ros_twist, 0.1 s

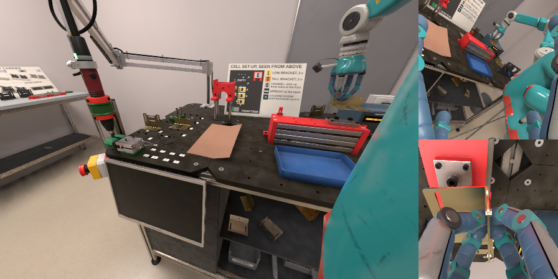R 159 -742 1022, -12 -9 -99, -25 -96 11, 0, tips 0 -6 121, 6 0 122, 0 6 122, -7 0 122. L 382 177 1176, 0 -100 1, 0 1 100, 126, tips 0 73 123, 73 0 123, 0 -73 123, -73 0 123. Base. Head -46 28. Camera 140 -65 1116, 62 -64 -46, -72 -70 0

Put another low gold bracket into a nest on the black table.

right_twist: {linear: {x: 0.145, y: 0.162, z: 0.016}, angular: {x: -0.05, y: 0.04, z: -0.38}}
right_gripper: {position: 0.000}
right_thumb: {thumb_x: 0.000, thumb_y: 0.000, thumb_z: 0.000}
right_index: {index_x: 0.000, index_y: 0.000, index_z: 0.000}
right_middle: {middle_x: 0.000, middle_y: 0.000, middle_z: 0.000}
right_ring: {ring_x: 0.000, ring_y: 0.000, ring_z: 0.000}
left_twist: {linear: {x: 0.000, y: 0.000, z: 0.000}, angular: {x: 0.00, y: 0.00, z: 0.00}}
left_gripper: {position: 0.126}
left_thumb: {thumb_x: 0.000, thumb_y: 0.000, thumb_z: 0.000}
left_index: {index_x: 0.000, index_y: 0.000, index_z: 0.000}
left_middle: {middle_x: 0.000, middle_y: 0.000, middle_z: 0.000}
left_ring: {ring_x: 0.000, ring_y: 0.000, ring_z: 0.000}
cmd_vel: {linear: {x: 0.000, y: 0.000}, angular: {z: 0.00}}
head: {pan: 0.00, tilt: 0.00}
